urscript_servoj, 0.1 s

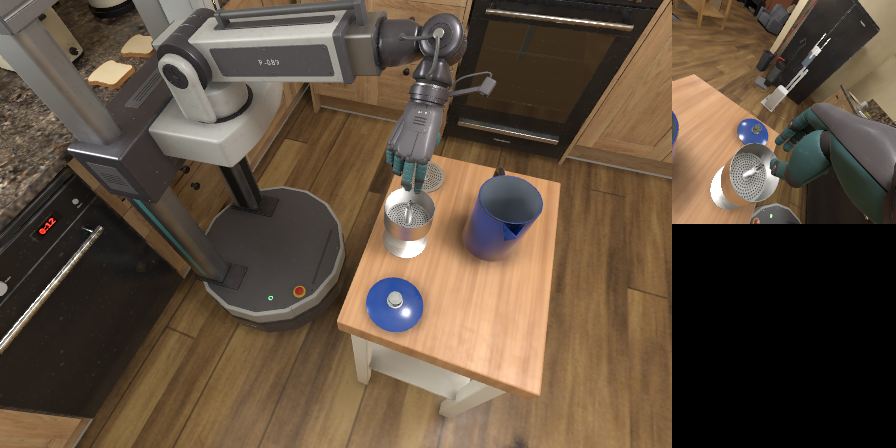R joints 4 100 30 -44 -99 86, 552 -164 1017, 0 -11 -99, -13 -99 11, 20, tips 15 30 122, 24 65 123, 6 65 123, -8 31 78, -18 33 71. Torso joints 616. Camera 571 -605 1550, -22 50 -84, 96 29 -8
servoj([0.0612, 1.7428, 0.030, -0.7667, -1.7316, 1.5082])
rq_move(201)
set_thumb([0.015, 0.030, 0.122])
set_index([0.024, 0.065, 0.123])
set_middle([0.006, 0.065, 0.123])
set_ring([-0.008, 0.031, 0.078])
set_little([-0.018, 0.033, 0.071])
set_torso([0.616])

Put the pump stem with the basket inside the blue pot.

servoj([0.0577, 1.6767, 0.031, -0.7700, -1.7103, 1.5606])
rq_move(202)
